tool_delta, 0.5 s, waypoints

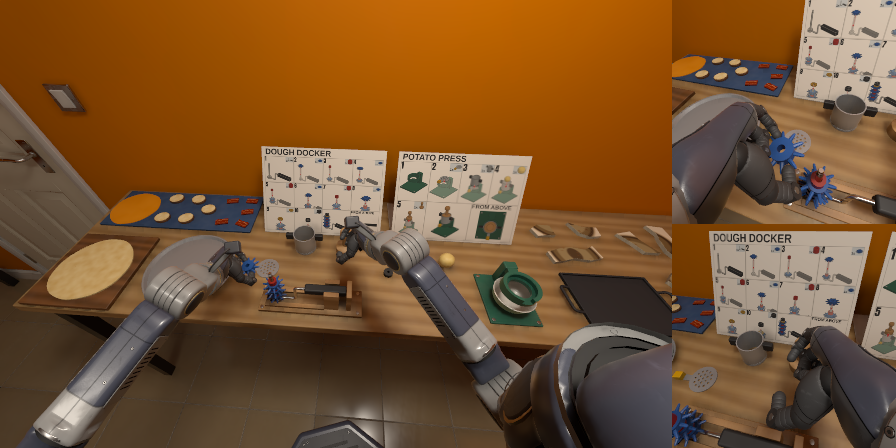R 7 525 423, -61 79 9, 15 0 99, 26, tips 16 18 107, 16 76 108, 6 43 74, -10 40 66, -21 39 60. L -218 547 372, 44 85 28, 52 1 -86, 23, tips 16 -21 106, 17 -73 107, 6 -45 63, -10 -43 56, -22 -42 51. Base. Head -12 46. Camera 694, 0 72 70, 100 0 0

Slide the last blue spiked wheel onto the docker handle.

R500500500500500500501t500499500i500500500m500500500r500500500l500500500 L498533500499499499485t501495499i501506498m500500500r500500500l500500500 B500500500
